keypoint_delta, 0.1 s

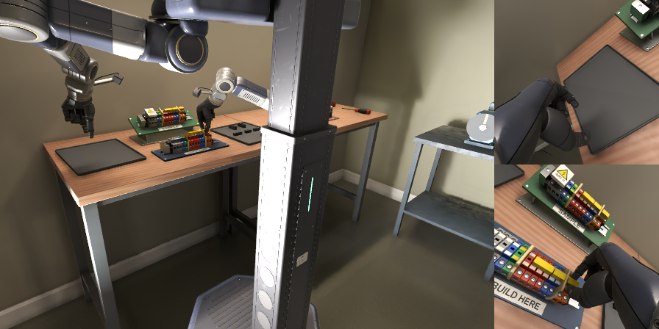R -160 339 1168, -2 100 3, -64 -3 76, 1, tips 15 34 124, 16 57 125, 7 44 73, -10 40 65, -21 39 59. L -499 287 919, -1 100 0, 65 1 -76, 28, tips 15 -17 125, 15 -77 125, 6 -43 74, -10 -40 66, -21 -39 59. Base. Camera 1235, 1 39 92, 100 -3 0

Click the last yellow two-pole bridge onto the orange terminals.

R500499500497500503503500497t502517495i503483494m500500497r500500498l501500497 L500500500503500496497500503t500501499i500500500m500500500r500500500l500500500 B500500500
